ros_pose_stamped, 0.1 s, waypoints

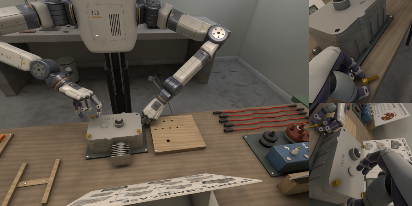R 483 -87 150, 35 11 -93, 22 95 20, 57, tips 15 10 124, 24 83 125, 7 83 126, -10 40 66, -22 39 60. L 401 137 15, -27 -32 -91, -77 64 0, 7, tips 15 -30 125, 16 -59 126, 6 -44 74, -10 -40 66, -22 -39 59. Base. Camera 991 80 604, -76 14 -63, 16 99 3
right_pose: {position: {x: 0.4828, y: -0.0868, z: 0.1502}, orientation: {x: 0.129, y: 0.974, z: 0.080, w: 0.168}}
right_gripper: {position: 0.0571}
right_thumb: {thumb_x: 0.0152, thumb_y: 0.0105, thumb_z: 0.1240}
right_index: {index_x: 0.0239, index_y: 0.0827, index_z: 0.1254}
right_middle: {middle_x: 0.0066, middle_y: 0.0825, middle_z: 0.1256}
right_ring: {ring_x: -0.0102, ring_y: 0.0401, ring_z: 0.0659}
right_little: {little_x: -0.0216, little_y: 0.0392, little_z: 0.0600}
left_pose: {position: {x: 0.4012, y: 0.1366, z: 0.0154}, orientation: {x: 0.417, y: -0.883, z: 0.091, w: 0.194}}
left_gripper: {position: 0.0066}
left_thumb: {thumb_x: 0.0152, thumb_y: -0.0299, thumb_z: 0.1247}
left_index: {index_x: 0.0160, index_y: -0.0592, index_z: 0.1257}
left_middle: {middle_x: 0.0061, middle_y: -0.0438, middle_z: 0.0741}
left_ring: {ring_x: -0.0097, ring_y: -0.0403, ring_z: 0.0659}
left_little: {little_x: -0.0217, little_y: -0.0391, little_z: 0.0592}
base: {forward: 0.0000, left: 0.0000, turn_left: 0.000}

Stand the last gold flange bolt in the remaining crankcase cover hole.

right_pose: {position: {x: 0.4831, y: -0.0866, z: 0.1500}, orientation: {x: 0.131, y: 0.974, z: 0.080, w: 0.167}}
right_gripper: {position: 0.0567}
right_thumb: {thumb_x: 0.0153, thumb_y: 0.0103, thumb_z: 0.1239}
right_index: {index_x: 0.0240, index_y: 0.0828, index_z: 0.1255}
right_middle: {middle_x: 0.0066, middle_y: 0.0831, middle_z: 0.1248}
right_ring: {ring_x: -0.0103, ring_y: 0.0408, ring_z: 0.0650}
right_little: {little_x: -0.0207, little_y: 0.0392, little_z: 0.0584}
left_pose: {position: {x: 0.4014, y: 0.1362, z: 0.0147}, orientation: {x: 0.418, y: -0.883, z: 0.093, w: 0.193}}
left_gripper: {position: 0.0000}
left_thumb: {thumb_x: 0.0152, thumb_y: -0.0359, thumb_z: 0.1247}
left_index: {index_x: 0.0170, index_y: -0.0532, index_z: 0.1257}
left_ring: {ring_x: -0.0097, ring_y: -0.0403, ring_z: 0.0656}
left_little: {little_x: -0.0212, little_y: -0.0394, little_z: 0.0600}
base: {forward: 0.0000, left: -0.0002, turn_left: 0.000}
